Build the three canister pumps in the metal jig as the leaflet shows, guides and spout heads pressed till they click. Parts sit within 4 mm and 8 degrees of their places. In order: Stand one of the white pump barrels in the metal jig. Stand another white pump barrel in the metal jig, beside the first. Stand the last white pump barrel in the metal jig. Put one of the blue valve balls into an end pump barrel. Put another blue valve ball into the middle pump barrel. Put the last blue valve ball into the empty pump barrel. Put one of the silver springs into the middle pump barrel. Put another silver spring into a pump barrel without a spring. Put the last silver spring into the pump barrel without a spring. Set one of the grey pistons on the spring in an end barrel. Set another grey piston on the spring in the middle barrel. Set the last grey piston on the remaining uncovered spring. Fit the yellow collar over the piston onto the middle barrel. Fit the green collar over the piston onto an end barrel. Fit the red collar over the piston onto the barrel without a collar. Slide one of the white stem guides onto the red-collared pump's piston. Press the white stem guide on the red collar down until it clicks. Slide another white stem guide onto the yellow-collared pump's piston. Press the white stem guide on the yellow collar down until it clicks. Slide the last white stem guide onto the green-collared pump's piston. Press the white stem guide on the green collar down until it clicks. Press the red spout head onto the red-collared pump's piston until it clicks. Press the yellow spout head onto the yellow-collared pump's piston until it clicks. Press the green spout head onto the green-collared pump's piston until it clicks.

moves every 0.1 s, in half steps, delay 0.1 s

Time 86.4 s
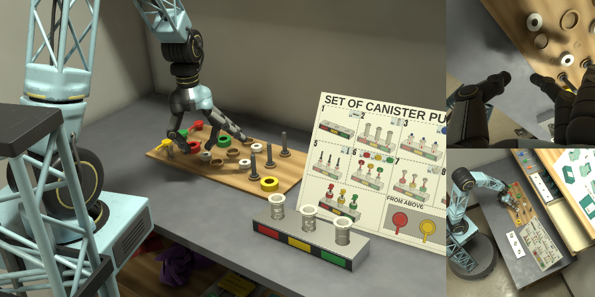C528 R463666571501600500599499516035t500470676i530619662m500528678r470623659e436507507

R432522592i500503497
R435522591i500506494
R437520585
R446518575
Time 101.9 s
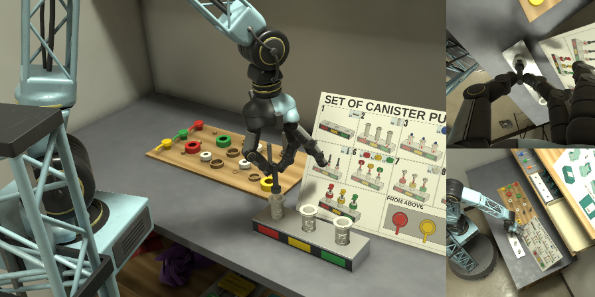C528 R514650505504600502596496526007t500483675i530600675m500513678r470601674e436500474

hold
hold
R500504500
R502510501497500501500
R502516501
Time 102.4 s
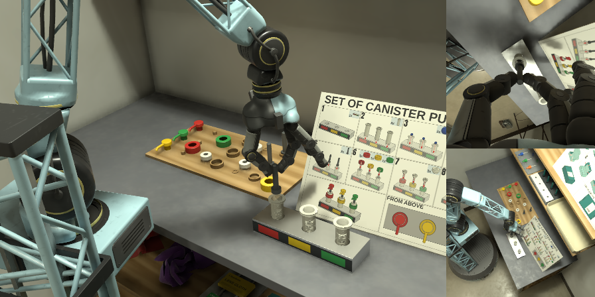C528 R514650505504600501596496526007t500483675i530600675m500513678r470601674e437500474

R502520501
R498520499
R498518499
R500522500
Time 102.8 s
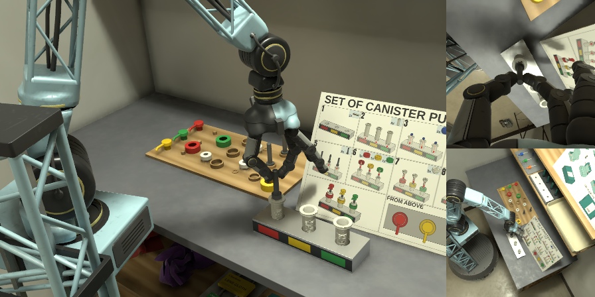C528 R514654505503600500596497526007t500483675i530600675m500513678r470601674e440501476

R500526500
R500526500
R500520500
R500512500e512504496
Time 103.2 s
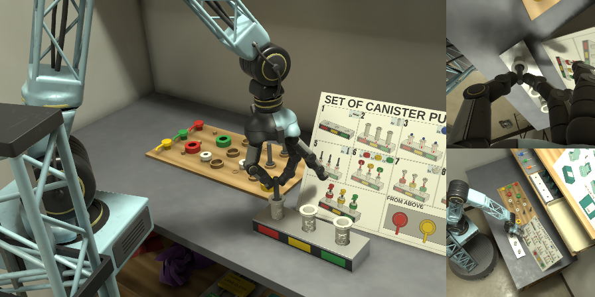C528 R514659505503600500596497526007t500483675i530600675m500513678r470601674e444502477

hold
hold
hold
R499498502t500511496m500481492
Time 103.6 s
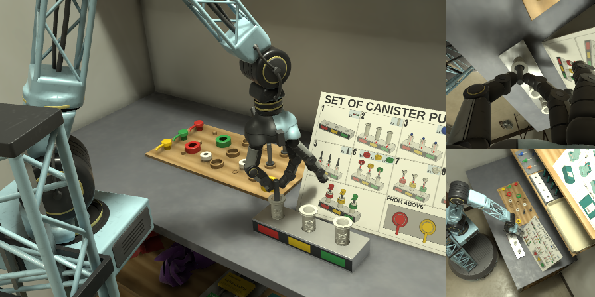C528 R515660505504600500596497526007t500483675i530600675m500513678r470601674e445502477

Rt500505498m500491497
Rt500499500m500500501
R500498500m500501500
Rt500499500
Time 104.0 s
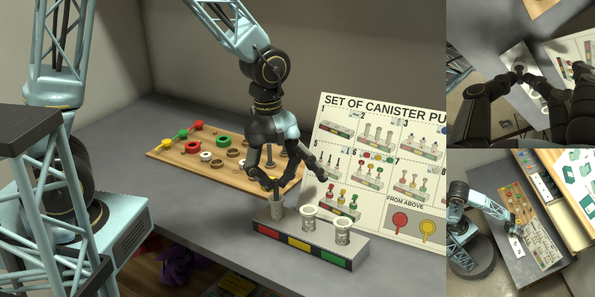C528 R514659505504600500596497526010t500481676i530600675m500515679r470601674e444502476

Rt500499500m500500499
Rt500498500m500501499
R500498500
R500488500t500496500i500503498m500505500r500503498
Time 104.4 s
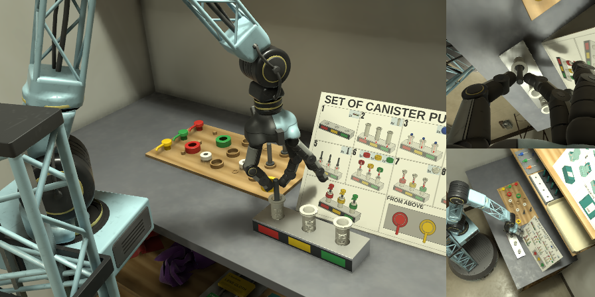C528 R515659505504600500596497526013t500479676i530600675m500516678r470601674e444502476

R500472500t500493500i500514491m500508500r500513492
R498446503t500495500i500515490r500514491
R491432513i500516489r500513491
R471444543i500513490m500502500r500510492
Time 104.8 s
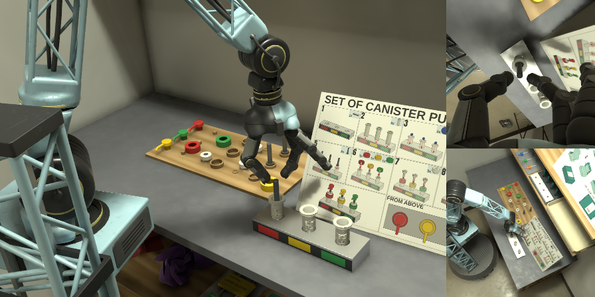C528 R514650506504600500596496526025t500474676i530614665m500523678r470614666e436500474

R453472572i500510492r500510492
R444498592
R443508597501500503500i500503497r500505496
R448516600501500506500
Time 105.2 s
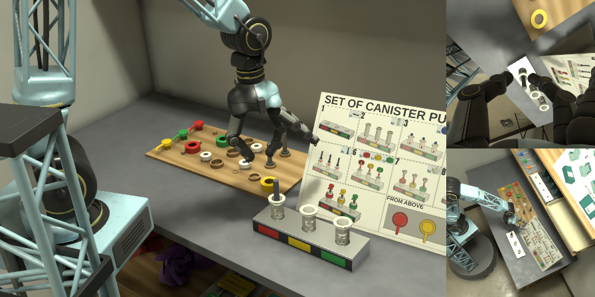C528 R504647523504600500596497526026t500474676i530623658m500524678r470624658e432499477

R459522602501500506500i500501499
R481528605
R503532605
R526534603
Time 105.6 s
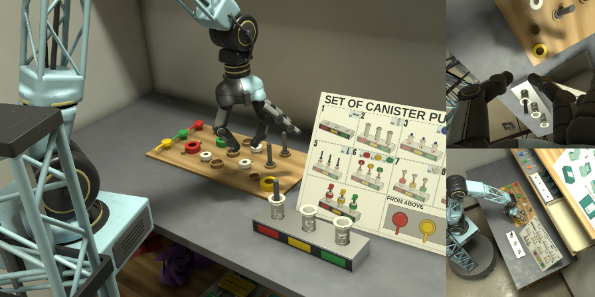C528 R499652543501600500596499526026t500474676i530625657m500524678r470624658e440503486

R541534598502500501500e576536562
R550534595
R553534590
R549534585
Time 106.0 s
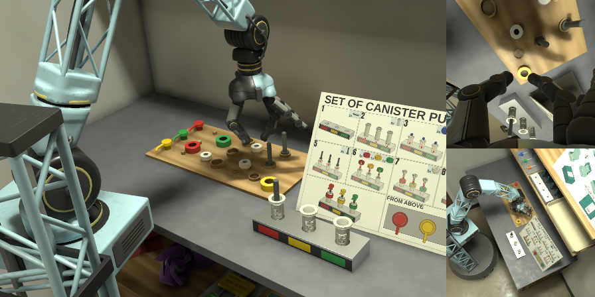C528 R508659563500600500597500526026t500474676i530625657m500524678r470624658e455511500

R542530575
R531524551
R521516530
R508508513
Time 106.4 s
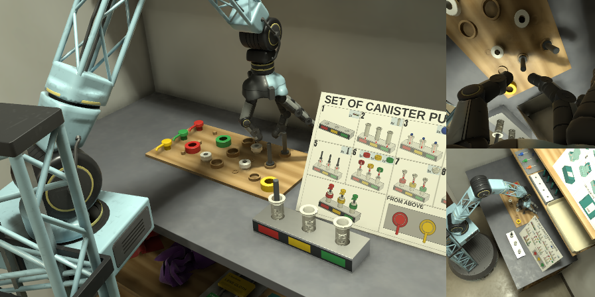C528 R515664575500600500597500526026t500474676i530625657m500524678r470624658e462517508

hold
R501498498500500500500
R501498498
hold
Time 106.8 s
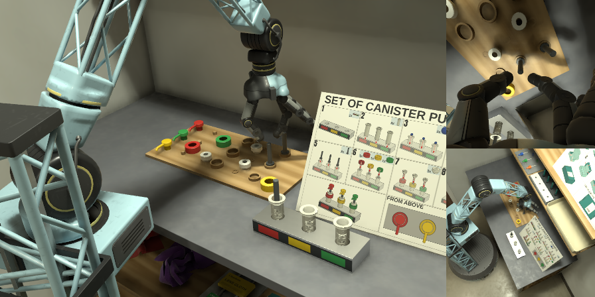C528 R515664575500600500597500526026t500474676i530625657m500524678r470624658e463518509

hold
R500506500
R500516500
R499528502
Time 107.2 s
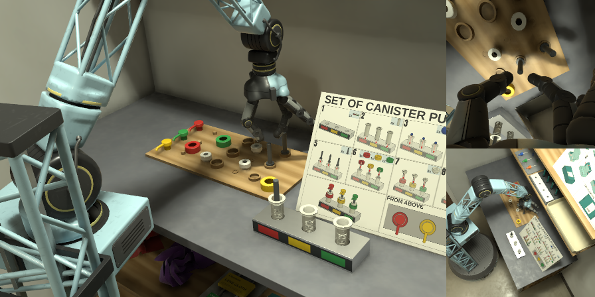C528 R515665575500600500597500526026t500474676i530625657m500524678r470624658e463518509

R497536501
R497536501t500504500m500496500
R500530500t500505500m500495500
R500518500t500505500m500495500
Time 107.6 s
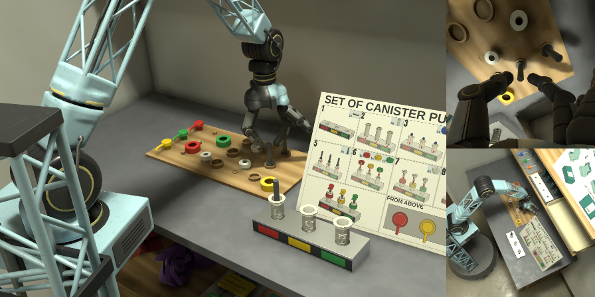C528 R515672575500600500597500526021t500476676i530625657m500521678r470624658e466521512

Rt500505500m500495500
Rt500505500m500495500
Rt500505500m500495500
Rt500505500m500495500
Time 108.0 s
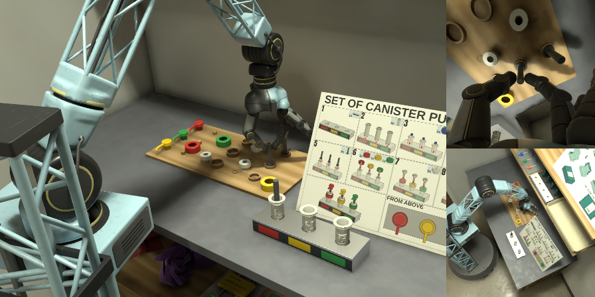C528 R515673575500600500597500526010t500482676i530625657m500516678r470624658e466521513

Rt500501499m500498499
Rt500505498i500497503m500490496r500499501
Rt500510495i500493506m500483492r500495504
Rt500513495i500493506m500480491r500491507
R500498500i500492506r500492507
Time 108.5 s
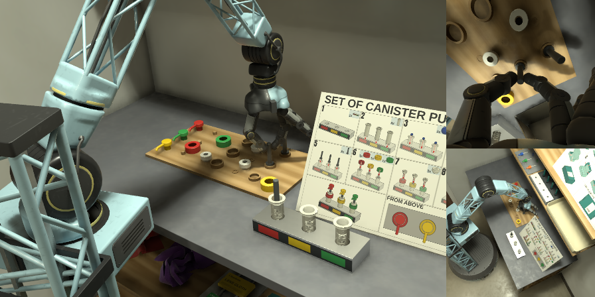C528 R515673575500600500597500526008t500483675i530620660m500514678r470620661e466521513

R499486502t500513495i500492506r500492506
R497470498i500492506m500480491r500492505
R490448482t500512495i500492505r500492505
R482436462i500492505r500492505
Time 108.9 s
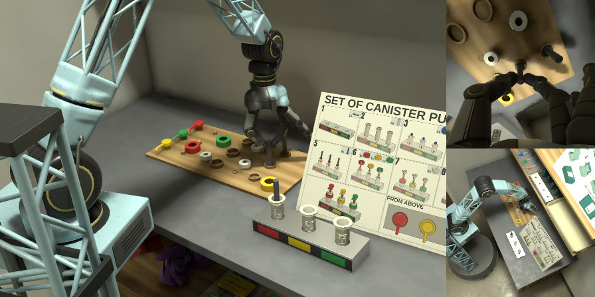C528 R514669575500600500597500526007t500484675i530611667m500514678r470610669e463519510

R472432436i500492505r500492505
R463438418500500500500i500492505r500492504e442448424
R459444406i500492504
R461444403500500500500r500496502
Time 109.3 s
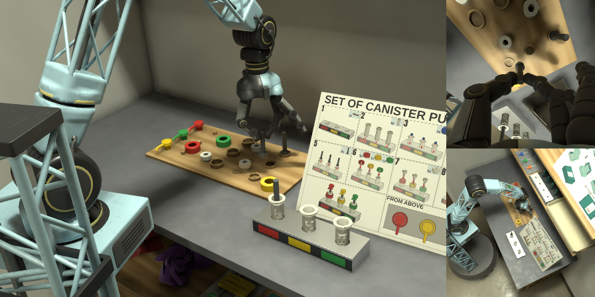C528 R508657562501600501596499526007t500484675i530602673m500514678r470600674e452508496

R468446400r500495502
R480448399i500497501
R502454396
R523462396500500500500
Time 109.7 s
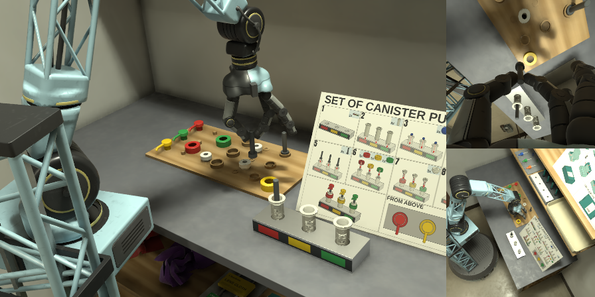C528 R503646542502600501596498527007t500484675i530596676m500514678r470595676e437501482

R547474399498500499500
R564486403498500499500
R572502406498500499500
R570512405
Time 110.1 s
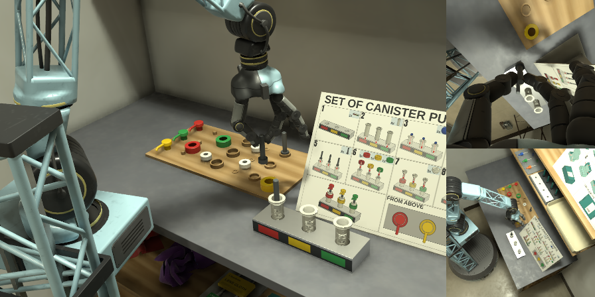C528 R512642522502600501596497527007t500484675i530595676m500514678r470594676e435500476

R564520403
R558524404499500497500
R553528408
R545526417
